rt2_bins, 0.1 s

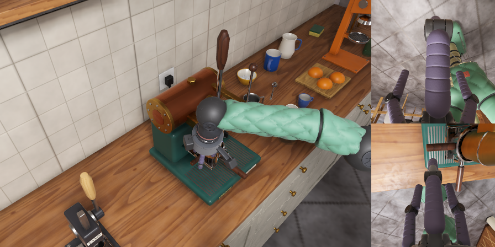R 647 -463 255, 4 -25 -97, -25 -94 24, 51. L 571 -15 215, 0 0 -100, 0 -100 0, 102. Camera 690 138 995, 1 -71 -71, -100 -2 0

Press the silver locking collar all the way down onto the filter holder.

0 123 142 135 128 128 128 29 128 128 128 128 128 128 0
